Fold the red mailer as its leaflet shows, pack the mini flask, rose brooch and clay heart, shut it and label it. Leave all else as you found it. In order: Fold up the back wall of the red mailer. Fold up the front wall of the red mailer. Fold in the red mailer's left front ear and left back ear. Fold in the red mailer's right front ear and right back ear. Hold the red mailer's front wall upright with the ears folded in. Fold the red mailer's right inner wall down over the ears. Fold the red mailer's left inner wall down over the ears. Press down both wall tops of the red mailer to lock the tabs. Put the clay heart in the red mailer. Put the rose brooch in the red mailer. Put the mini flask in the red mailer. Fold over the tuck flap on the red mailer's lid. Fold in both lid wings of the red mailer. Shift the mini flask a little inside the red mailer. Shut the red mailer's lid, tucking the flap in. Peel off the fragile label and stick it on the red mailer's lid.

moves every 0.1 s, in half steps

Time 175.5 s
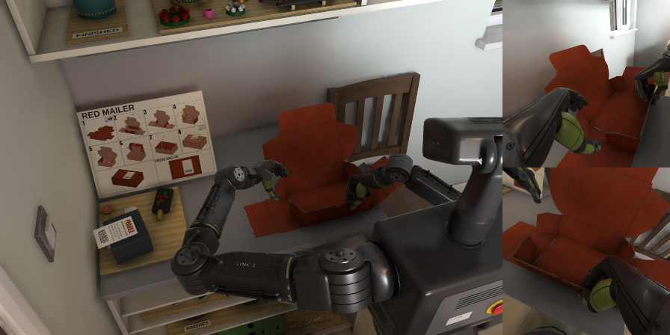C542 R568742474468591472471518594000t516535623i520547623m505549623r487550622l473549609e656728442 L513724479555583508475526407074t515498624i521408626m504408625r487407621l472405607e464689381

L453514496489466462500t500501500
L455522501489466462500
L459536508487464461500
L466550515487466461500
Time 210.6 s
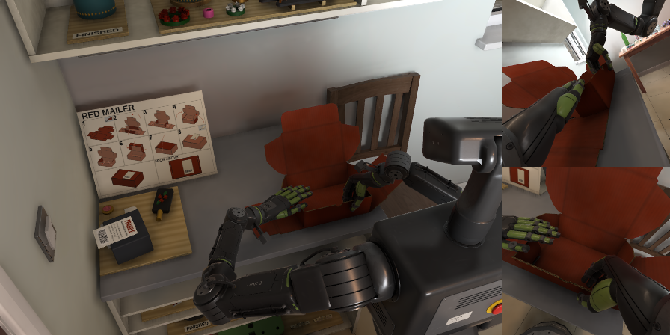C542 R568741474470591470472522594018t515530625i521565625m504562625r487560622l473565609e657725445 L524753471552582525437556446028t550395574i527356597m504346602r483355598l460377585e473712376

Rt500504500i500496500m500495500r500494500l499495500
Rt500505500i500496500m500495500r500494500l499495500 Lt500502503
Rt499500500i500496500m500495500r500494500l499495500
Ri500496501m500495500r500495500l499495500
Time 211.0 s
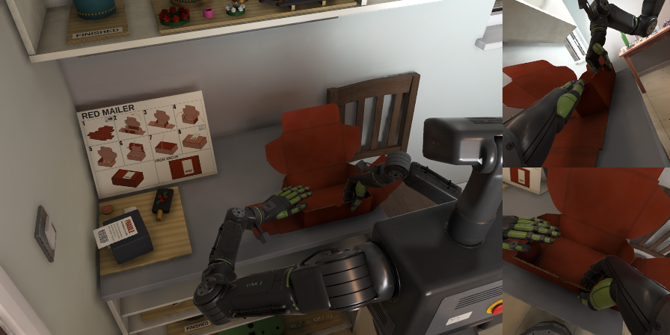C542 R568741474470590470472522593011t515532625i521561625m504557625r487554622l473560609e657725445 L524753471552582525437556446028t550395574i527356597m504346602r483355598l460377585e473712376

Ri500496500m500495500l500495500
Ri500495500m500495500l500495500
Ri500494500
Ri500495500
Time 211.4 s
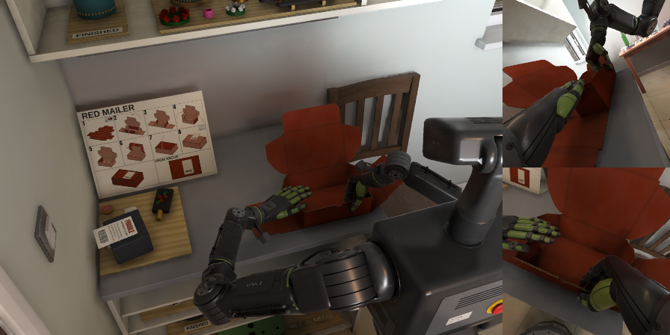C542 R568741474470590470472522593007t515531625i521554626m504551625r487551622l474554609e657725445 L524753471552582525437556446028t550395574i527356597m504346602r483355598l460377585e473712376

Rt501504499i500498499r500496500l499496500
Rt502517495i500494497m501496498l499496500
Rt503530488i499489494m501493496
Rt505537482i499485492m501491495r501495497
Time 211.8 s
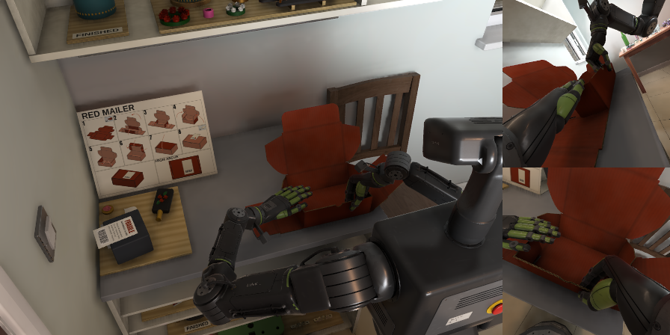C542 R568741473470591470472522593000t515535624i520548623m504549625r487549623l473550609e657725445 L524753471552582525437556446028t550395574i527356597m504346602r483355598l460377585e473712376

Rt505534483i499489494r502493496
Rt505534484i500489495m501490495r502492496l499499500
hold
Lt500501503
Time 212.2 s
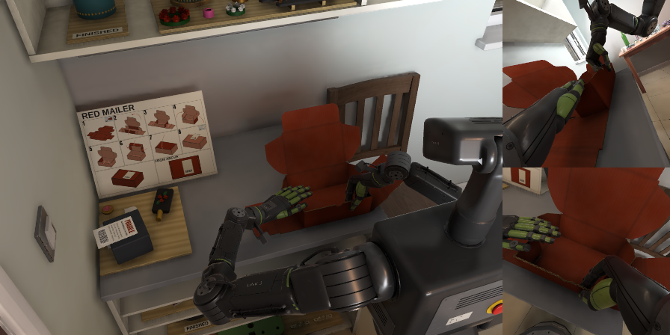C542 R568741474470591470472522593000t515536624i521547623m507549625r487549622l474549609e657725445 L524753471552582525437556446028t550395574i527356597m504346602r483355598l460377585e473712376

Rt505534483m498490494
hold
Lt500502502
Lt499502502
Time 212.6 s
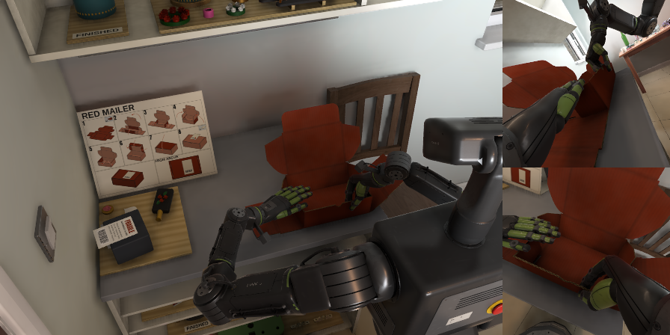C542 R568741474470591470472522593000t515535624i521547623m508548625r487549622l474549609e657725445 L524753471552582525437556446028t550394574i527356597m504346602r483355598l460377585e473712376

Lt501502502
Lt500502503
hold
Lt499501503
hold
Ri499490495m497489494l499500500 Lt498501503
Lt499501503
